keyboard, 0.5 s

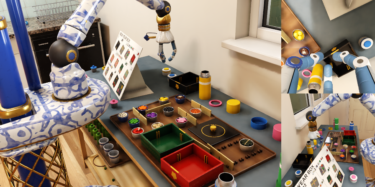R 85 525 1484, 0 100 0, 58 0 82, 22, tips 0 -19 147, 17 10 146, -16 10 146. Base. Camera 725, -4 43 90, 100 8 0

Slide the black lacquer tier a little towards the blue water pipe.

> d25 f68 w64 e18
